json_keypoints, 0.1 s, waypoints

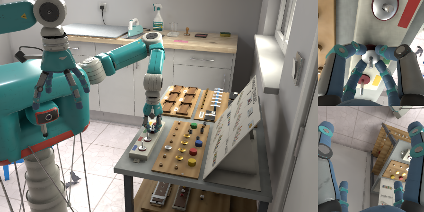R 438 -87 1157, 0 0 -100, 0 100 0, 126, tips 0 -73 123, 72 0 123, 0 72 123, -72 0 123. L 341 359 841, -1 0 -100, -8 -100 0, 23, tips 0 18 123, 18 0 122, 0 -18 123, -18 0 122. Base. Camera 1072 -431 1450, -60 68 -42, 75 67 2
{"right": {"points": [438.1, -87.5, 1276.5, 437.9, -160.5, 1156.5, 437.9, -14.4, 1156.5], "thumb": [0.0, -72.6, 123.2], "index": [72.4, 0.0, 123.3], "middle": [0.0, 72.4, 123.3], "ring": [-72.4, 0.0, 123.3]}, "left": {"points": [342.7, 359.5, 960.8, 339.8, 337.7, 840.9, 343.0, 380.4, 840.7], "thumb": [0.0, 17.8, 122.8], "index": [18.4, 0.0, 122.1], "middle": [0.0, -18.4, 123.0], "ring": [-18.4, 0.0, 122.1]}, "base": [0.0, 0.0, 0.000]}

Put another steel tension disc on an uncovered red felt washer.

{"right": {"points": [437.6, -87.6, 1276.6, 437.4, -160.6, 1156.6, 437.4, -14.5, 1156.7]}, "left": {"points": [343.9, 359.8, 962.6, 340.2, 338.4, 842.8, 343.5, 379.3, 842.5]}, "base": [-0.7, 0.0, 0.001]}
